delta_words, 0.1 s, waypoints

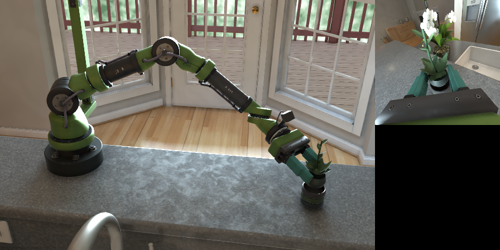R 318 610 845, 55 34 -76, -81 0 -59, 49. Camera 706, 0 49 87, 100 0 0

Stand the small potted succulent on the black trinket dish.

R down 22 tipaway 0 close 10
